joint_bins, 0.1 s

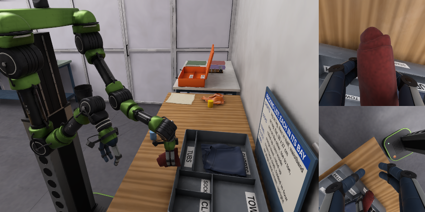R joints -4 -6 139 -18 -95 -160, 421 -235 302, 0 0 -100, -91 42 0, 30, tips 0 -24 145, 12 23 147, -12 23 146. L joints -28 36 51 -32 -108 -54, 609 -1 143, 8 -3 -100, -19 98 -5, 27, tips 0 23 146, 12 -21 147, -12 -21 146. Torso joints 758. Base. Camera 832 -807 849, -29 86 -42, 95 30 -5

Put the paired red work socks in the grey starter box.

128 128 128 128 128 128 61 128 128 128 128 128 128 128 128 128 128 128 128 128 128 128 52 128 128 128 128 128 128 128 128 128 128 129 129 128
